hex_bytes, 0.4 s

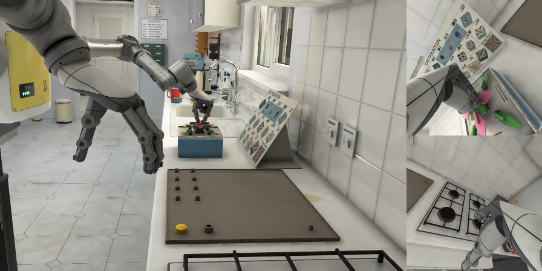R -126 177 528, 0 100 0, 97 0 -25, 104, tips 9 -10 133, 25 112 135, 6 113 135, -11 113 131. L 0 328 1509, -12 95 28, -99 -8 -14, 0, tips 17 -41 134, 17 -60 135, 7 -49 67, -11 -46 60. Base. Camera 479, 1 25 97, 100 -3 0

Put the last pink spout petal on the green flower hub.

80080080080080080000080080080080080080080080080080080080082F7E58038538897F2FF57F3800800800800800800800800800800800800800800
